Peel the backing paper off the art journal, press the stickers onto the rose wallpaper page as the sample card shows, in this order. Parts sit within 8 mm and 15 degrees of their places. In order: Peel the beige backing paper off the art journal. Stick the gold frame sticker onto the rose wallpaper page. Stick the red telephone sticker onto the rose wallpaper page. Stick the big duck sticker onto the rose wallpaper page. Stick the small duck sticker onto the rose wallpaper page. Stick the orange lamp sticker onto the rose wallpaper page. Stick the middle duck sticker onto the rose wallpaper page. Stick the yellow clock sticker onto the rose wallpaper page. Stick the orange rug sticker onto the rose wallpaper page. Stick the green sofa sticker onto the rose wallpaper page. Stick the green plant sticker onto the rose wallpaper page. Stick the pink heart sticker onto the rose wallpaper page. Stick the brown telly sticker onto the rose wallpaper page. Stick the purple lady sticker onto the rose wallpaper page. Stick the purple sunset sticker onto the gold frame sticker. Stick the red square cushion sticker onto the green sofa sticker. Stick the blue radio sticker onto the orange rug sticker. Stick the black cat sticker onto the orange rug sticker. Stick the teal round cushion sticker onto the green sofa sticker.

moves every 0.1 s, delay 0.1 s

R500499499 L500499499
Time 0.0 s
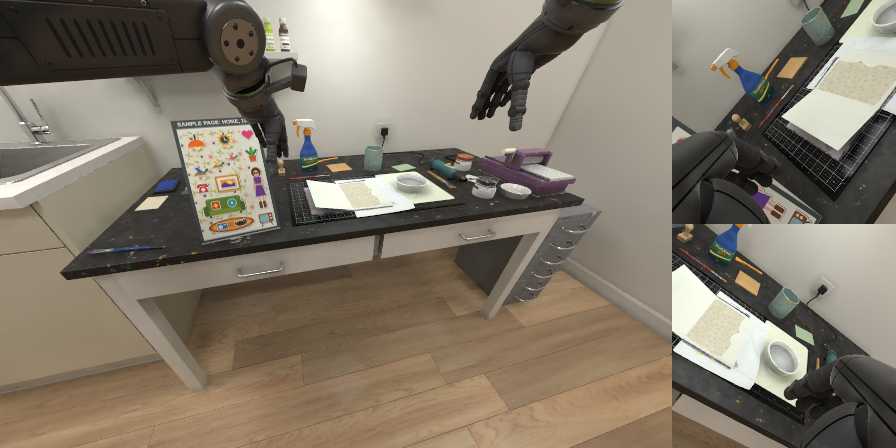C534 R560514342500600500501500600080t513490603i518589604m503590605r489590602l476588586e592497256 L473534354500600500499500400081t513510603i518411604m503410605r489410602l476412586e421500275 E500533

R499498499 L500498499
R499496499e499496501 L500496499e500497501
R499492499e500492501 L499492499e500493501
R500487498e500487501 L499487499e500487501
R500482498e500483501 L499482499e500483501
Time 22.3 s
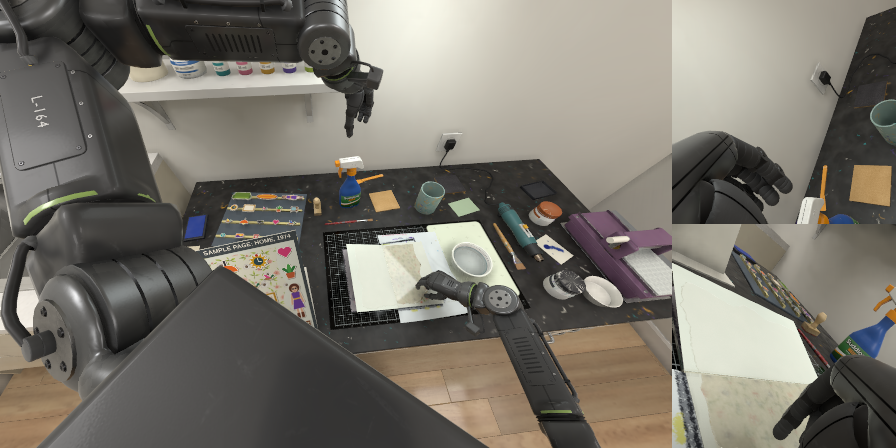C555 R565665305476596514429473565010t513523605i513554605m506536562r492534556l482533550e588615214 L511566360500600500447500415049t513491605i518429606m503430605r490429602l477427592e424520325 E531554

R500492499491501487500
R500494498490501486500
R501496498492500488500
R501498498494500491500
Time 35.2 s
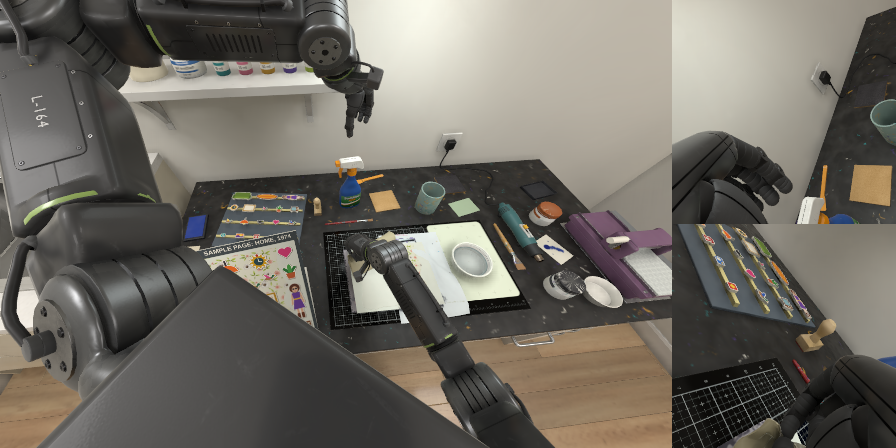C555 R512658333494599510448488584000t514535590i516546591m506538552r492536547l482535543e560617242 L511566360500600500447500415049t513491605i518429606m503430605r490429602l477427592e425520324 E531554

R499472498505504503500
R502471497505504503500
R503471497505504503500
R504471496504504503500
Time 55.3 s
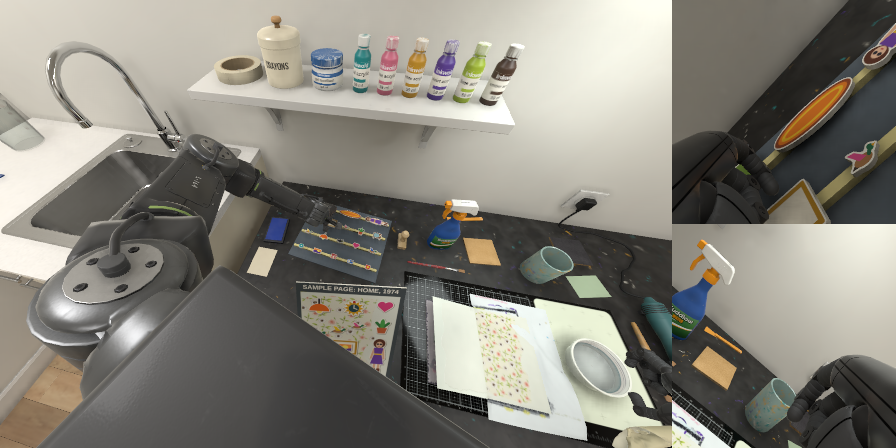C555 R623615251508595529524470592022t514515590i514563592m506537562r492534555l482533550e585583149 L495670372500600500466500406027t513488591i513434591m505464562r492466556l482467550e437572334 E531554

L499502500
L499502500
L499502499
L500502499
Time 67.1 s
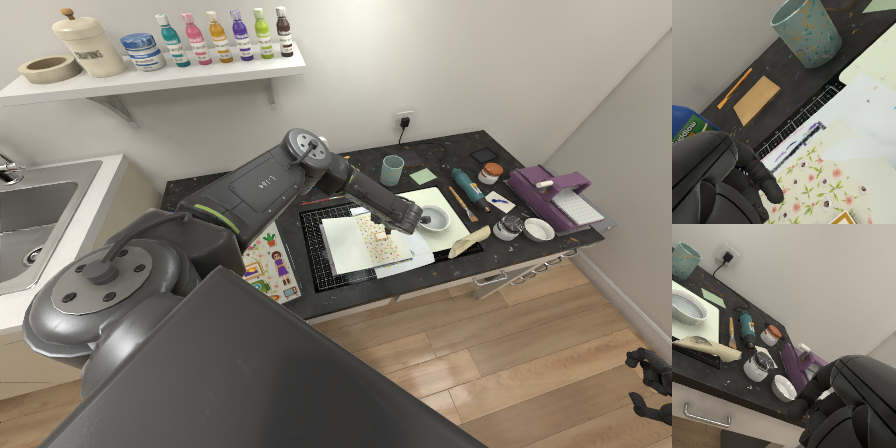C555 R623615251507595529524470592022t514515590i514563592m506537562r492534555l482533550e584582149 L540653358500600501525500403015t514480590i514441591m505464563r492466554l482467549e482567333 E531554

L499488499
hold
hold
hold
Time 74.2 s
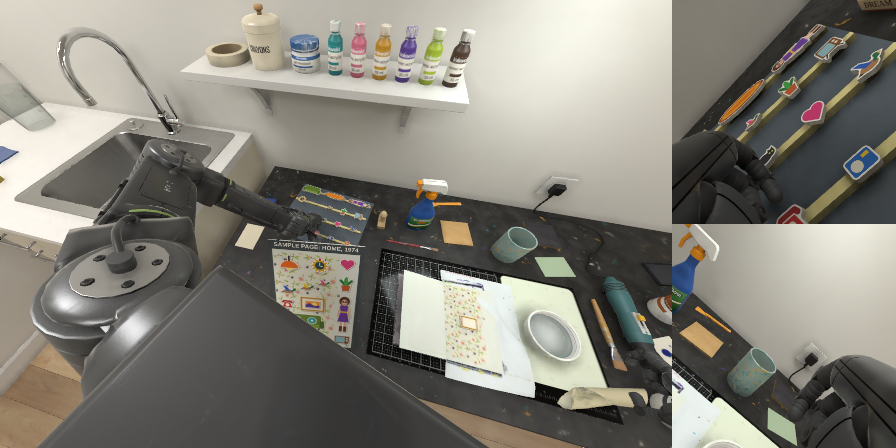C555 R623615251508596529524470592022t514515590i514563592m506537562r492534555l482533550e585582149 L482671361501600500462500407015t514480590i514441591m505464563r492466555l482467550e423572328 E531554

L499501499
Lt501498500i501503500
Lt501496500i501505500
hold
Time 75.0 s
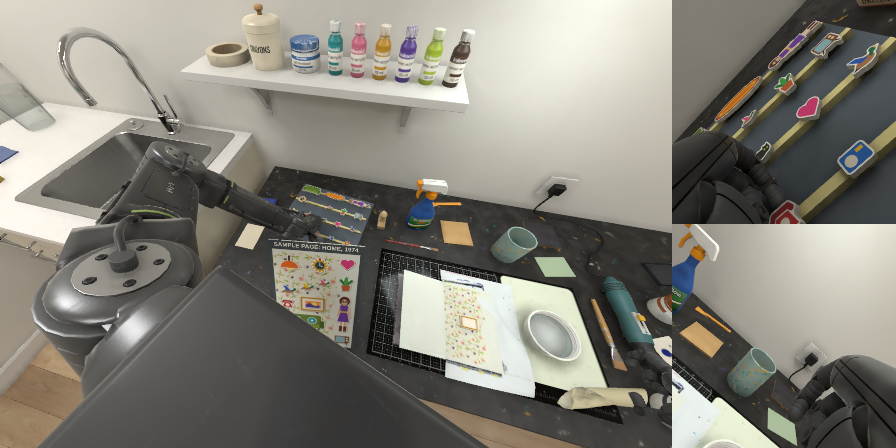C555 R623615251508595529524470592022t514515590i514563592m506537562r492534555l482533550e585582149 L482671361501600500462501407009t514477590i515448592m505464563r492466555l482467550e423572328 E531554

Lt500497499i500502498m500500499r500500499
Lt500494498i501504497m500500497r500500497l501500498
Lt500493498i501506497
Lm500500497
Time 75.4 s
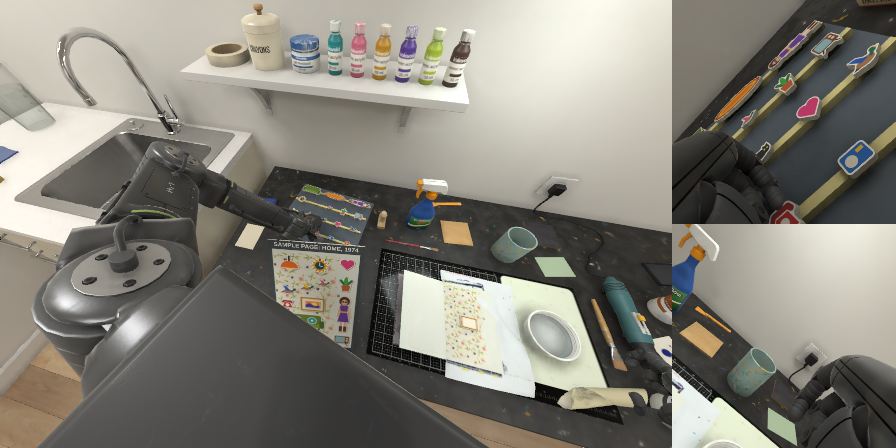C555 R623615251508595529524470592022t514515590i514563592m506537562r492534555l482533550e585582149 L482671361501600500462501407007t514476590i515449591m505463560r492466553l482467549e423572328 E531554

Lt500494498i501507497m500500497r500500498l501500498
Lt501494498r500500498
Lm500500497r500500498l500500498
Lr500500498l500500498
hold
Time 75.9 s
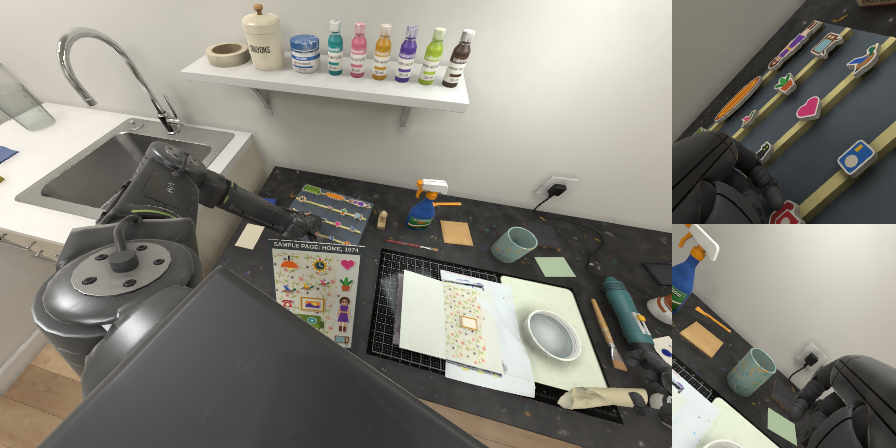C555 R623615251508596529524470592022t514515590i514563592m506537562r492534555l482533550e585582149 L482671361501600500462501407006t515475590i515449591m505463556r492466551l483467546e423572328 E531554

L500498500m500500498r500500498l500500498
L500494500
L500487500
L500475499i501507497m500499498r500499499l500499499e492485500
L503465499500499500500e489478500
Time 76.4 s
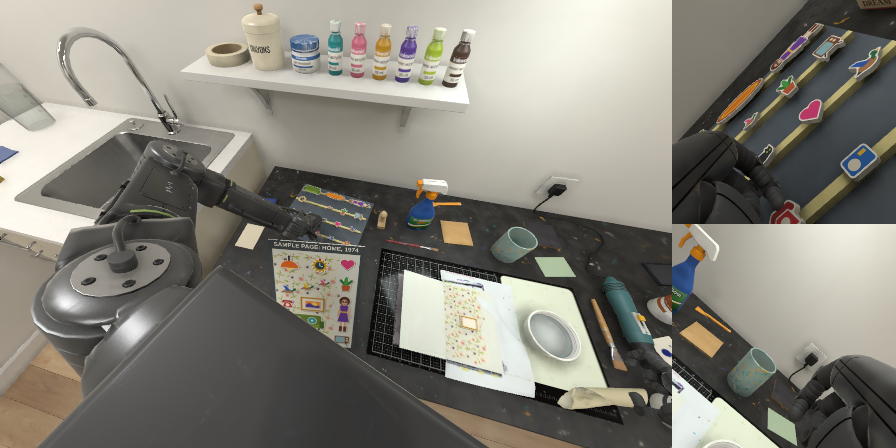C555 R623615251508596529524470592022t514515590i514563592m506537562r492534555l482533550e585582149 L482670361501600500462501407006t515475590i515449591m505463554r492466549l482467544e422571328 E531554

L513458499500495500500e496479503
L526456499500490500500r499499499l500499499e507482508
L541460499500484500500
L553467499500480500500
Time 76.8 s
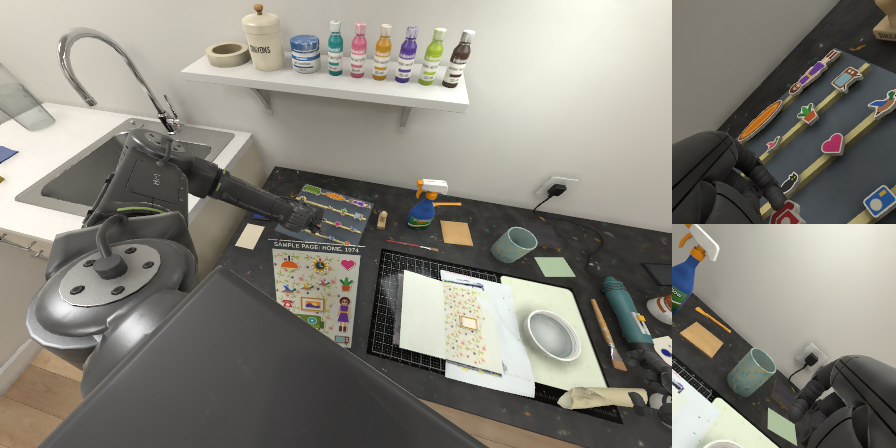C555 R623615251508595529524470592022t514515590i514563592m506537562r492534555l482533550e585583149 L487656361501600501468501405007t515475590i515449591m505462553r492465548l482466543e423564330 E531554

L561475499500477500500
L565482499500476500500e566508520
L566488499500475500500e573510516
L566494499500475500500e582504512
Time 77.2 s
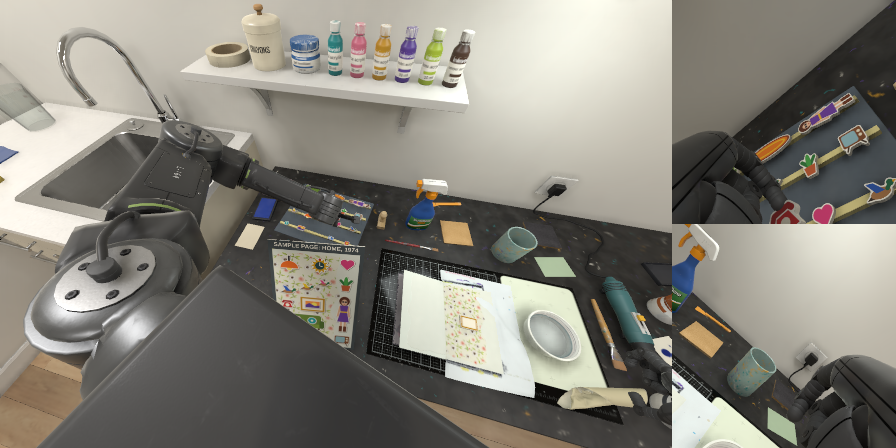C555 R623615251508596529524470592022t514515590i514563592m506537562r492534555l482533550e585582149 L503649361501600501489501401007t515475590i515449591m505462553r491464547l482465543e435565335 E531554

L566499498499476500500e589498506
L564503499500477500500e592493499
L557504500500480500500e585491493
L547504501501483500500e571495488
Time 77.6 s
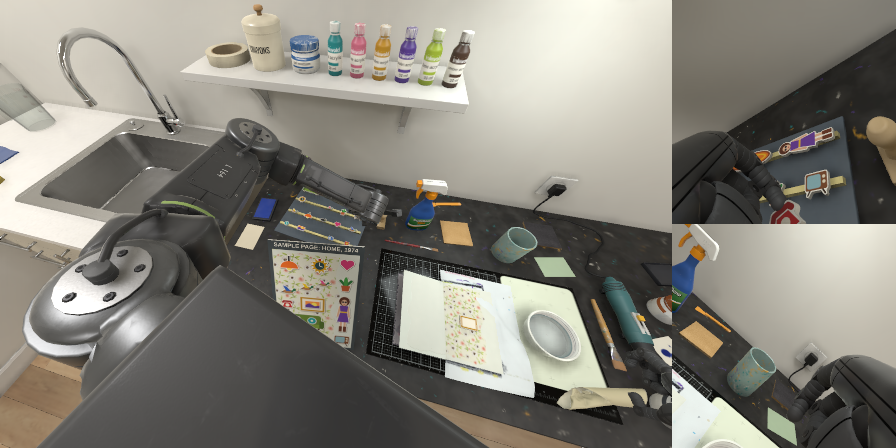C555 R623615251508596529524470592022t514515590i514563592m506537562r492534555l482533550e584583149 L526649361500600500519500402007t515475590i515449591m505462553r491464547l482465543e469566337 E531554

L535503500501487500500e550499488
L523502500501491500500e536501489
L513501500
hold
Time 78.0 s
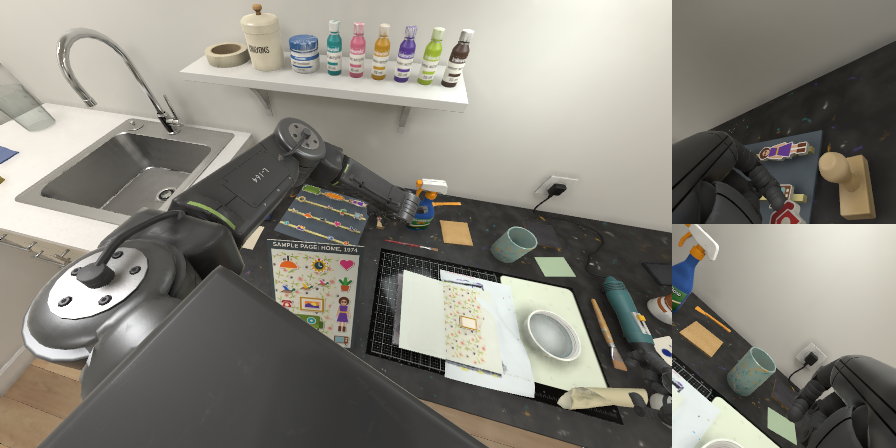C555 R623615251507596529524470592022t514515590i514563592m506537562r492534555l482533550e584582149 L537650361500600500532500405007t515475590i515449591m505462553r491464547l482465543e481565334 E531554

L502500500500499499500
hold
hold
hold
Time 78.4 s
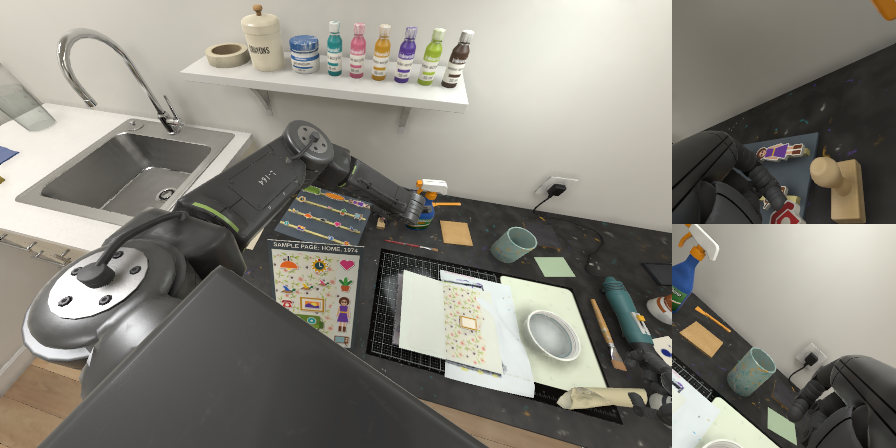C555 R623615251507595529524470592022t514515590i514563592m506537562r492534555l482533550e584582149 L539651361501600500534500406007t515475590i515449591m505462553r491464547l482465543e483565333 E531554

hold
hold
L497500499
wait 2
L498499500
hold
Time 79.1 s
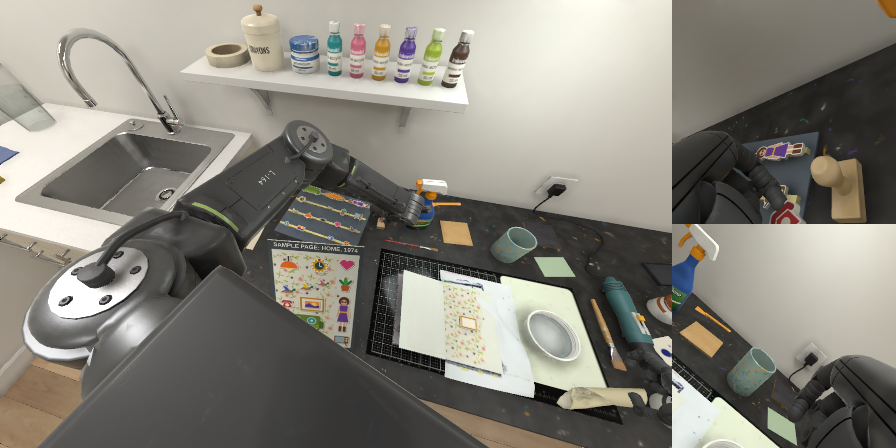C555 R623615251507595529524470592022t514515590i514563592m506537562r492534555l482533550e584582149 L538651361501600500534500406007t515475590i515449591m505462553r491464547l482465543e483565334 E531554

hold
B499500497
B494500487
B488500474
B481500461
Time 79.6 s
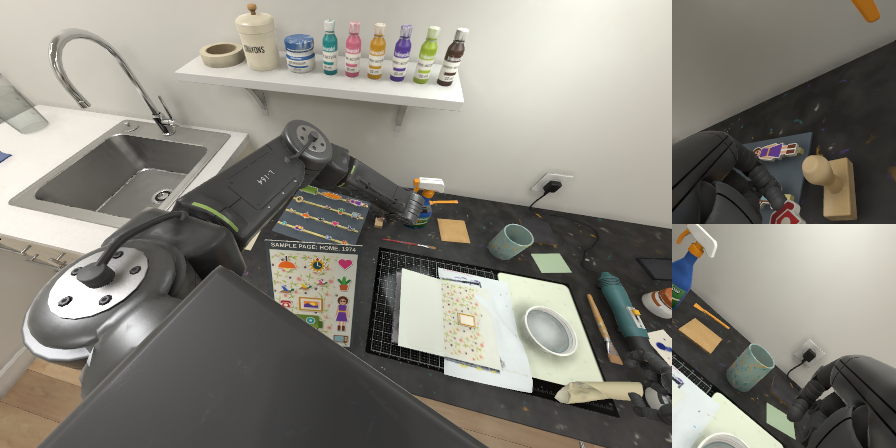C555 R623615250507596528524471592022t514515590i514563592m506537562r492534555l482533550e584582147 L538651360501600500534500406007t515475590i515449591m505462553r491464547l482465543e482565332 E531554

B476500449
Lt499494497 B472500439
B469501432
B466501427
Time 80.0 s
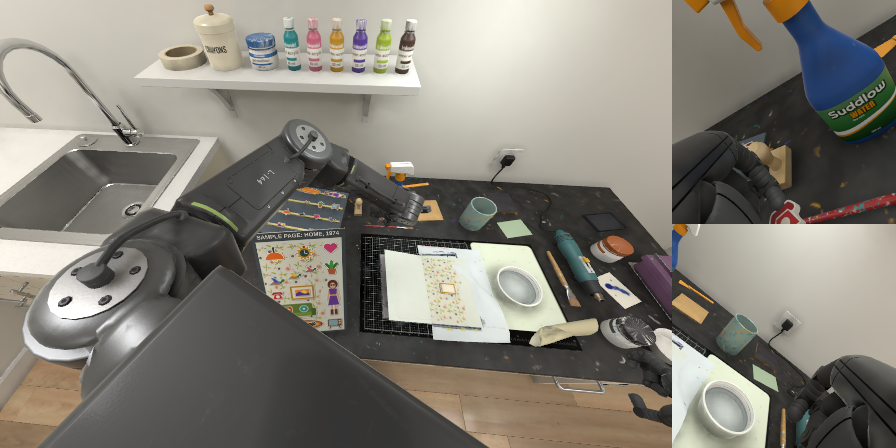C555 R622615250507595529524470592022t514515590i514563592m506537562r492534555l482533550e584582148 L538651361501600500534500406007t514475590i515449592m505462553r491464547l482465543e482565334 E531554

B465501425
B466501426
B468501430
B470501436
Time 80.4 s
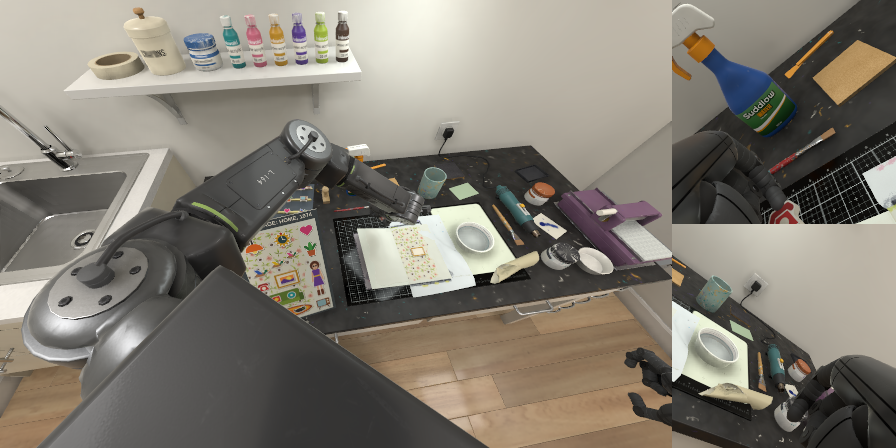C555 R623615251507595529524470592022t514515590i514563592m506537562r492534555l482533550e584583149 L538651361501600500534500406006t514475590i515449592m505462553r491464547l482465543e483565334 E531554

B474501445
B480500456
B486500469
B492500482
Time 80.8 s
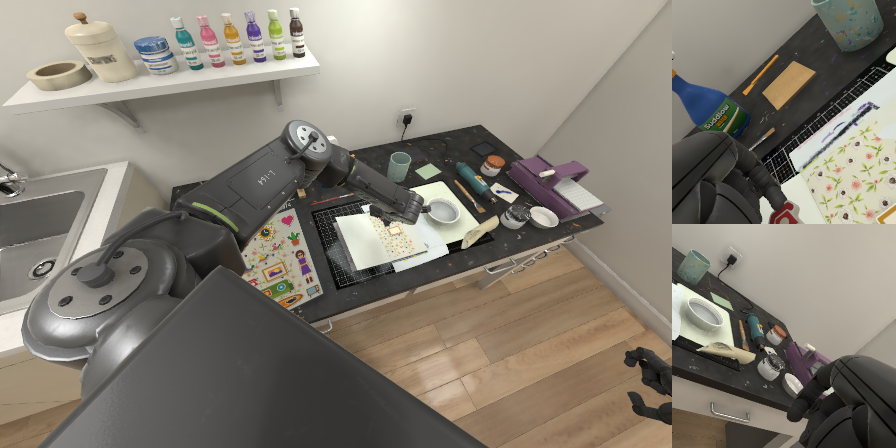C555 R623615251508595529524470592022t514515590i514563592m506537562r492534555l482533550e586583151 L539651362501600500534500406006t514475590i515449592m505462553r491464547l482465543e482565335 E531554

hold
hold
hold
hold
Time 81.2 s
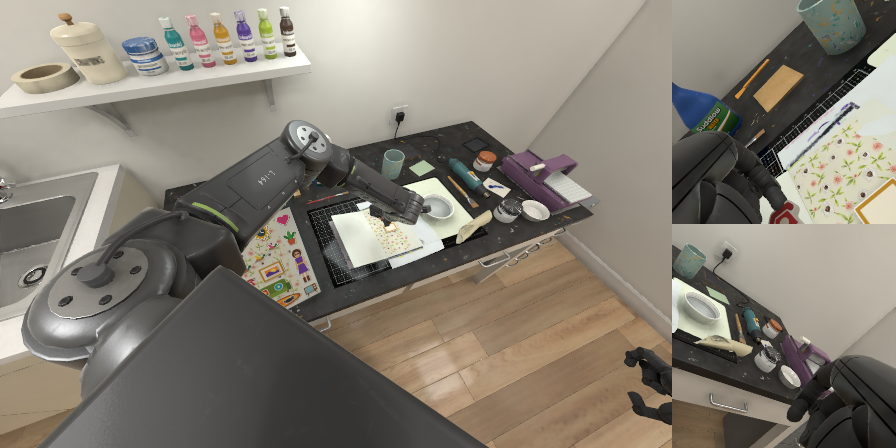C555 R623615251507596529524470592022t514515590i514563592m506537562r492534555l482533550e584582148 L538651361501600500534500406006t514475590i515449592m505462553r491464547l482465543e483565333 E531554

hold
hold
Lt501495497i501506497
hold
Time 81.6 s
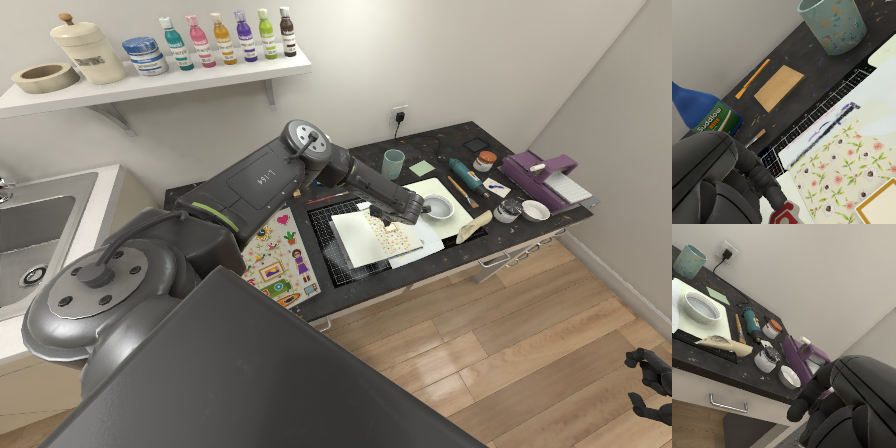C555 R623615251508595529524470592022t514515590i514563592m506537562r492534555l482533550e584583149 L538651361501600500534500406006t514475590i515449592m505462553r491464547l482465543e483565334 E531554

hold
hold
L499503499
L499509500
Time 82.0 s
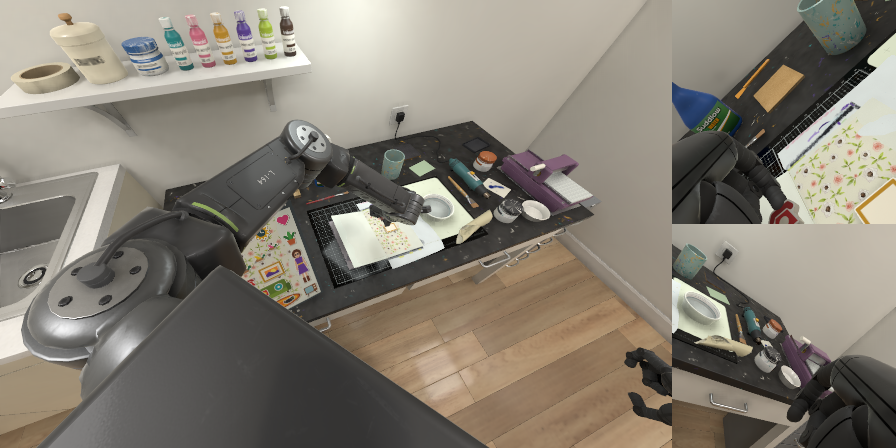C555 R623615250507595529524470592022t514515590i514563592m506537562r492534555l482533550e584582149 L538651361501600500534500406006t514474589i515449592m505462553r491464547l482465543e483565334 E531554

L499518500
L500525501
L500530501500500500500
L500532500
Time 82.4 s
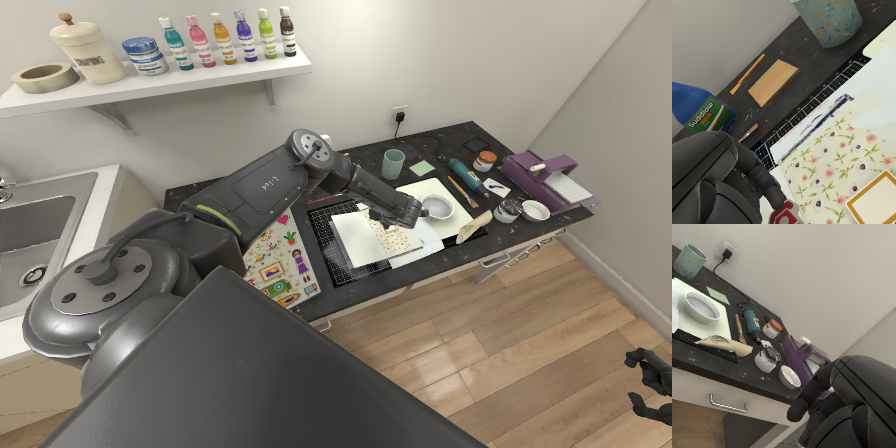C555 R623615251508596529524470592022t514515590i514563592m506537562r492534555l482533550e584582149 L539658361500600500534500406006t514474589i515449592m505462553r491464547l482465543e485570331 E531554

L500531500
L500527500500500500500
L500523500
L499518500e509512491
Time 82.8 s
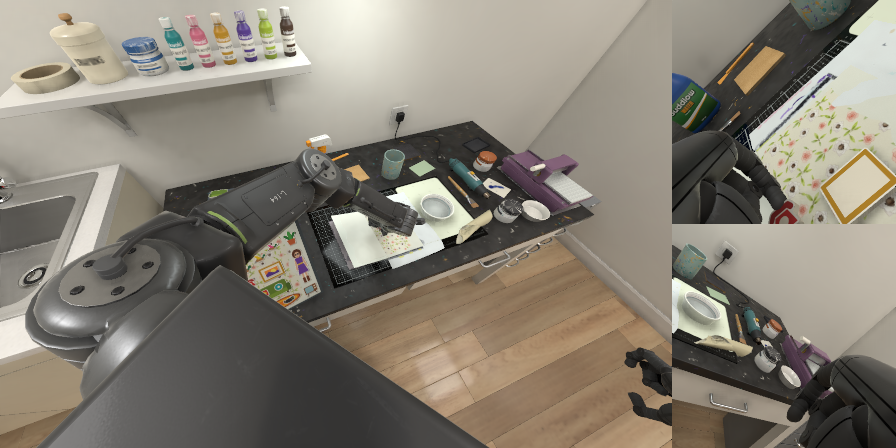C555 R623615251508595529524470592022t514515590i514563592m506537562r492534555l482533550e584582149 L539667362500600500535500406006t514474589i515448592m505462553r491464547l482465543e487577328 E531554

L499514499
L499509500t501497499i501505498
L499506499t500499500i500502500
Lt500501500i500499500
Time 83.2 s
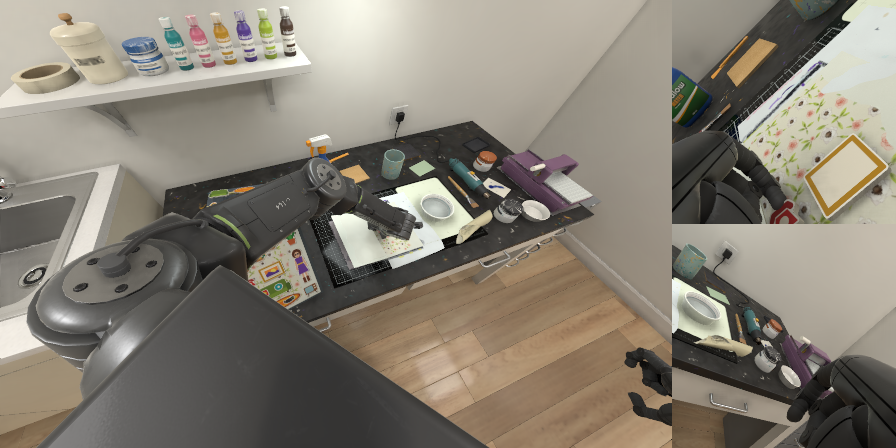C555 R623615251507595529524470592022t514515590i514563592m506537562r492534555l482533550e584582149 L539671362500600500534500406007t515475590i515448592m505462553r491464547l482465543e489580326 E531554

Lt499501500e498505498
Lt500502500i500498500
Lt500503500i500498500
Lt499504500i499496500
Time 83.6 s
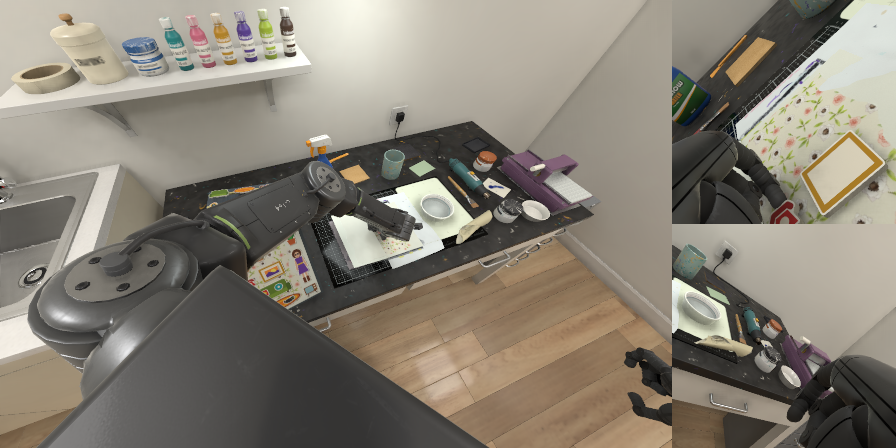C555 R623615251508595529524470592022t514515590i514563592m506537562r492534555l482533550e584583149 L539672362500600500535500406010t514477590i515446592m505462553r491464547l482465543e489581326 E531554

hold
Lt500500499i500496500
hold
Li500498500
Lt500499500
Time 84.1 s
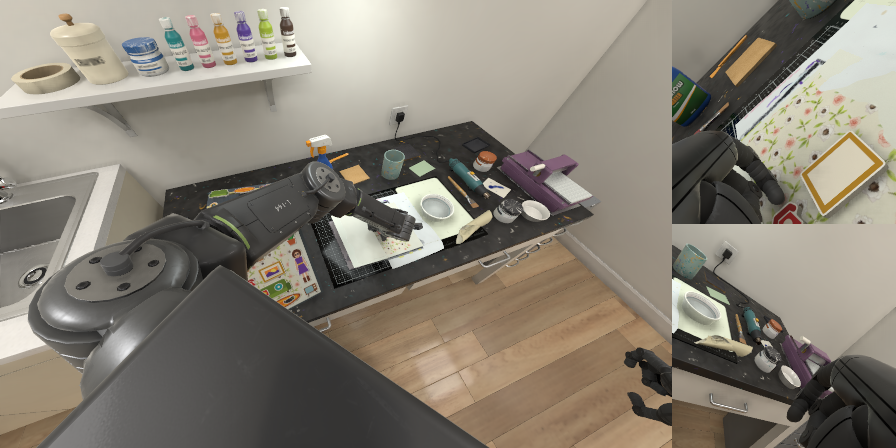C555 R623615251507595529524470592022t514515590i514563592m506537562r492534555l482533550e584583149 L539672362500600500534500406014t514478589i514442591m505462553r491464547l482465543e489581326 E531554

L499498500i499500500
L499495500
L499492500t501499501i500502500m500501510r500502508l501502507
L498492500t501496501i501505500
L498493500l500501506
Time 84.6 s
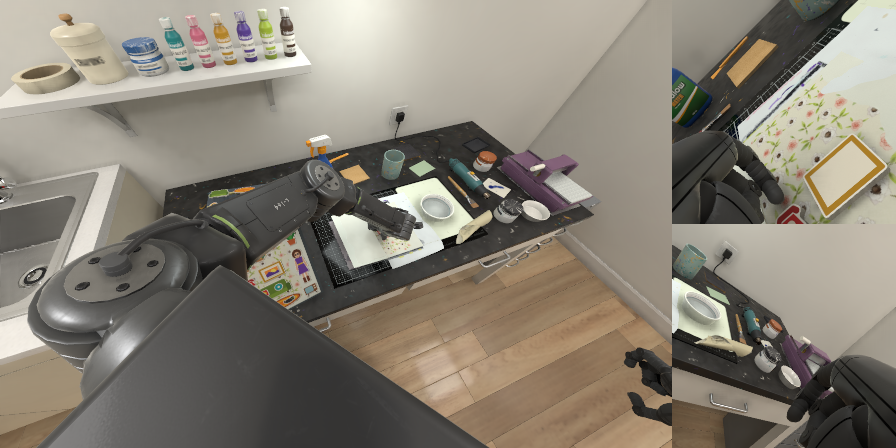C555 R623615251507595529524470592022t514515590i514563592m506537562r492534555l482533550e584583149 L539670362500600500534500406012t514478590i514443592m506464558r491466551l482467546e488580326 E531554

Li501505500
Lt500498500i501505500
Li500505500
L499501500t500498500i500505500
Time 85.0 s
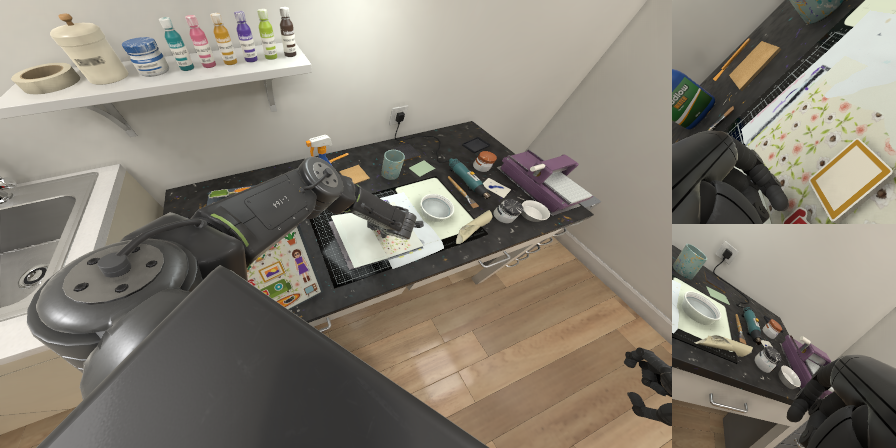C555 R623615251507595529524470592022t514515590i514563592m506537562r492534555l482533550e584583149 L539669362500600500534500406004t515473590i515450592m505463562r491466555l482467550e488579327 E531554

L499503500t499498500i500505500
L499505499t500497500i501505500
L499506499t500497500i501505500
L499506499t500496500
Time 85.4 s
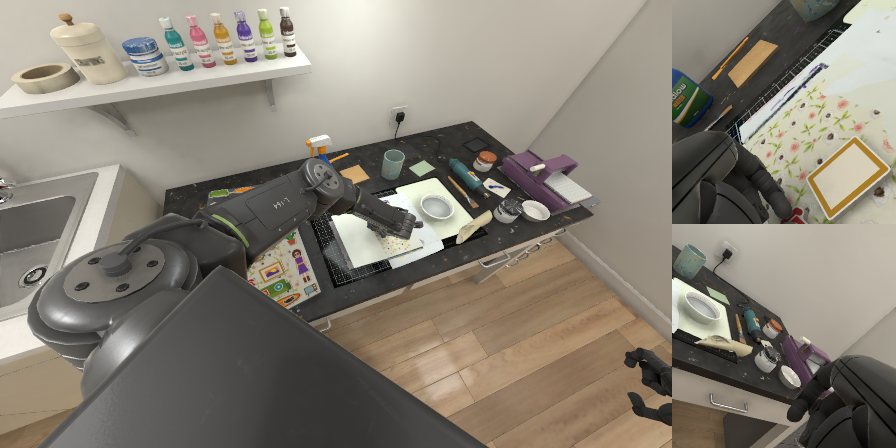C555 R623615251507595529524470592022t514515590i514563592m506537562r492534555l482533550e584583149 L539671362500600500535500406000t515471590i516456592m505463562r491466555l482467550e488580326 E531554

L499505499t500496500
Lt500496500
L499504499t500496500
Lt500496500
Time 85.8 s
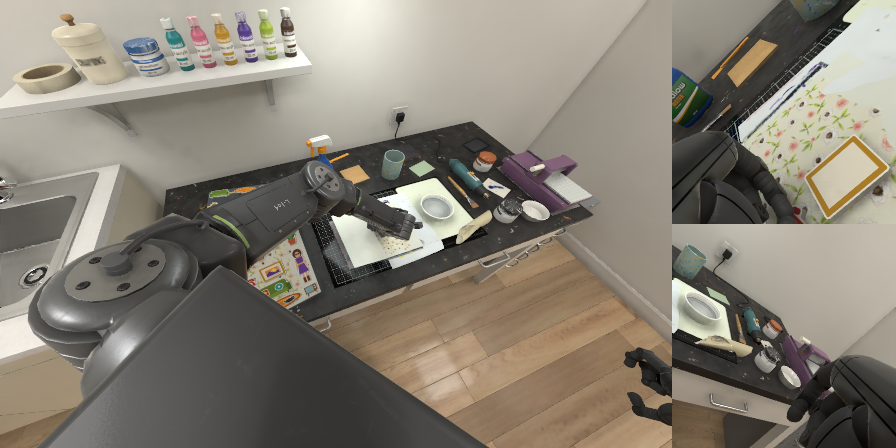C555 R623616251508595529524470592022t514515590i514563592m506537562r492534555l482533550e585583149 L539671362500600500535500406000t514466590i516457591m505463562r491466555l482467550e489581326 E531554

hold
Lt500499499i500502499
L499503499t501497498i501505498m500500498r500500498l501500498
L499498499t501494497i501506497m500500497
L499490499r500500497
L498477500m500500497l501500498
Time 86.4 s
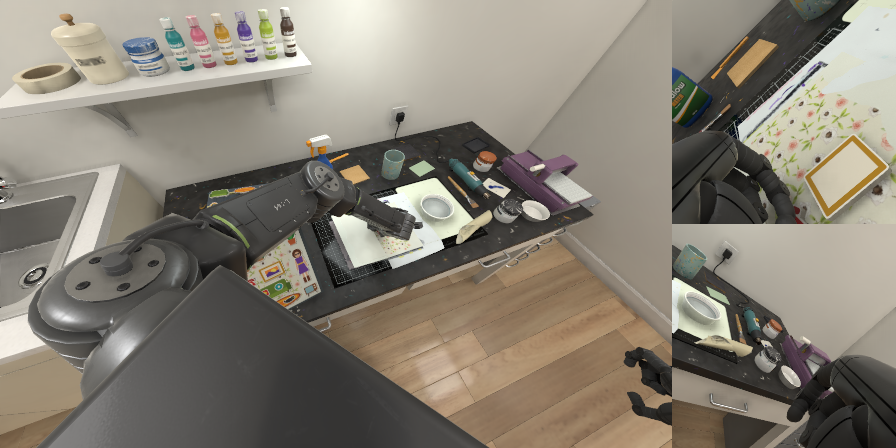C555 R623615251507596529524470592022t514515590i514563592m506537562r492534555l482533550e584582149 L539670362500600500534500406000t514466590i518458591m505463560r491466553l482467548e488580326 E531554

L494463503i500505497l500500499
L483456513500502500500t501499498i499501498m500500499
L471455524500503500500t500507500i498492500m500500502r500500502l500500501
L459462535500505500500t500513501i497485501m500500504l500500502
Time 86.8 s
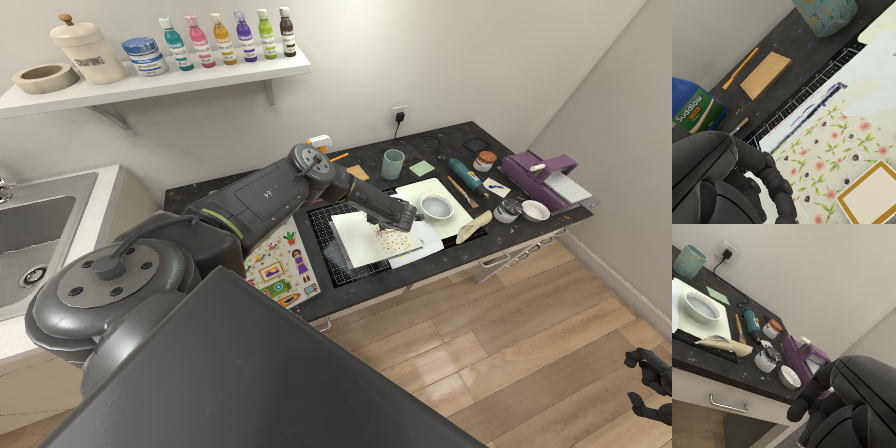C555 R623615251507595529524470592022t514515590i514563592m506537562r492534555l482533550e584583149 L537660364500600500534500406000t514466590i517458590m506463558r491467552l482467547e484575331 E531554

L450470541500505500500t500513502i498485501l500500502e451473519
L444477543500506500500i498490501r500500502e450476515
L441481542500506500500t500503500l500500501
L438484539499507500500i499499500
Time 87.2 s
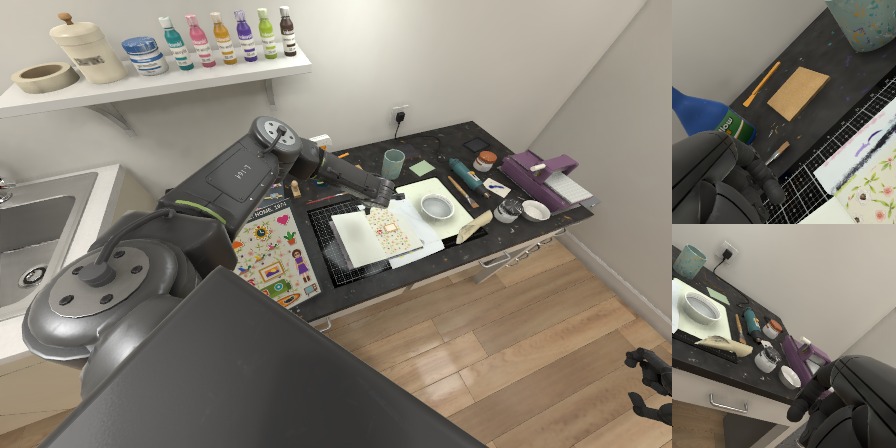C555 R623615250507595529524470592022t514515590i514563592m506537562r492534555l482533550e584582148 L519650378500600501527501404014t514480591i514442592m505463562r491467555l482467549e465564338 E531554

L435488536499507500500
L433491533500507500500e446488499
L431494529500508500500e448489496
L429497524500508500500e444497491
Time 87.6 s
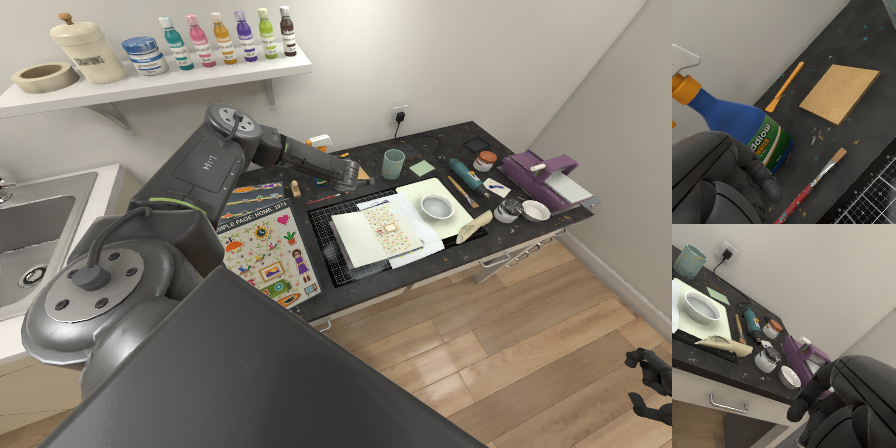C555 R623615250507595529524470592022t514515590i514563592m506537562r492534555l482533550e584582148 L499647389500600500519500402014t514479591i514442591m505463562r491467555l482467550e447559338 E531554

L427500519500508500500e445499488
L426504513501507500500
L426507508501507500500
L426511502500507500500
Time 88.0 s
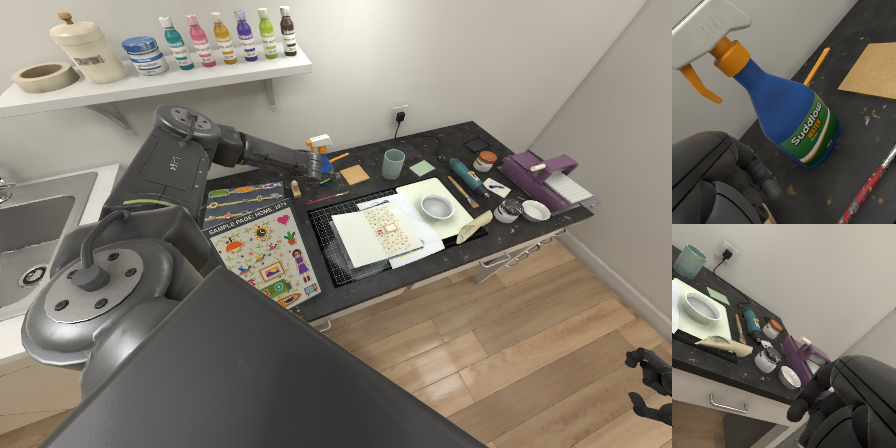C555 R623615250508595529524470592022t514515590i514563592m506537562r492534555l482533550e585582148 L476648395500600500511500401014t514479591i514442591m505463562r491467555l482467550e430559334 E531554

L427514497500508500500
L429517492500508500500
L433518488500507500500
L441517487500506500500
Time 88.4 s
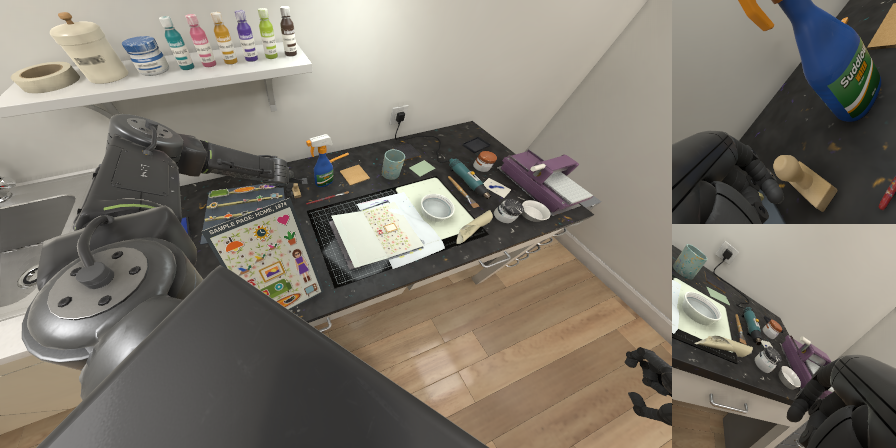C555 R623615251508595529524470592022t514515590i514563592m506537562r492534555l482533550e585582149 L454653394500600500502500400014t514479591i514442591m505463562r491467555l482467550e416560327 E531554

L450516487500505500500
L462512489
L474508492500502500500
L485505495
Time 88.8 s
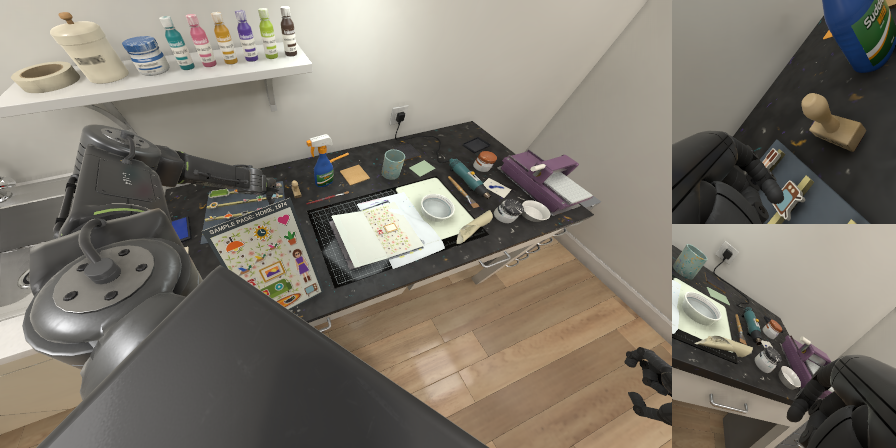C555 R623615251508595529524470592022t514515590i514563592m506537562r492534555l482533550e585582149 L441657391500600500498500400014t514479591i514442591m505463562r491467555l482467550e411560323 E531554

L493502497500501500500
hold
hold
L500499499
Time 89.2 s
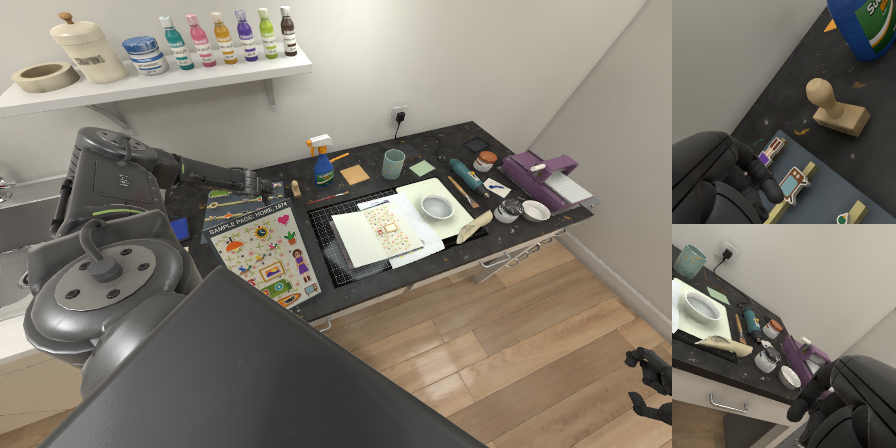C555 R623615251508596529524470592022t514515590i514563592m506537562r492534555l482533550e585582149 L439658390500600500497500400014t514479591i514442591m505463562r491467555l482467550e409561322 E531554

hold
L500500499
L500505499
L500511499
L500520499501499500500
L500526499
L500528498
